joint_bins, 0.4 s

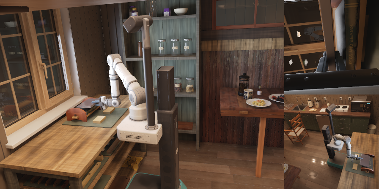R joints 38 51 128 -41 -84 91, 582 -224 132, 99 6 -8, -8 0 -100, 17. Torso joints 487. Base. Camera -544 1522 839, 34 -89 -31, -94 -33 -7

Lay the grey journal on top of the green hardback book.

128 138 123 128 124 126 99 128 128 128 128
